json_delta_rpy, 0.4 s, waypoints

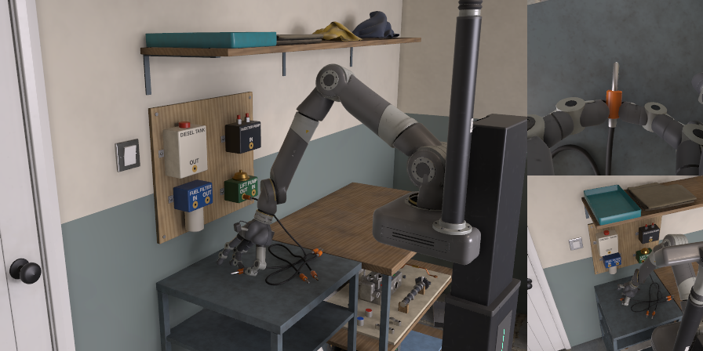R 590 206 841, 14 39 -91, 97 -23 5, 8, tips 0 -18 157, 30 92 177, 0 13 160, -30 101 174. Camera -529 1396 1600, 63 -73 -26, -76 -65 -1

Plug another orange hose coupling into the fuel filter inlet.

{"arm": {"position": {"x": 1.5, "y": 1.3, "z": 6.6}, "rotation": {"roll": 0.1, "pitch": 1.4, "yaw": -2.0}, "grip": 0.00, "thumb": {"thumb_x": 0.0, "thumb_y": 8.0, "thumb_z": -4.0}, "index": {"index_x": 0.0, "index_y": 1.5, "index_z": -0.6}, "middle": {"middle_x": 0.0, "middle_y": -12.8, "middle_z": -7.2}, "ring": {"ring_x": 0.0, "ring_y": -6.5, "ring_z": 2.7}}}
